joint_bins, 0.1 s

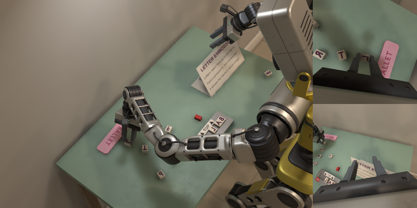R joints 81 63 -74 128 -114 62 38, 466 -152 224, 60 37 -71, 53 -85 0, 44. L joints 67 30 -69 61 -132 104 127, 543 327 38, -9 43 -90, 98 21 0, 27. Torso joints 389. Base. Camera -185 870 1445, 42 -42 -80, -79 -61 -9

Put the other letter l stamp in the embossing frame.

128 128 128 128 128 128 128 102 133 136 121 144 135 129 126 50 128 128 128 128
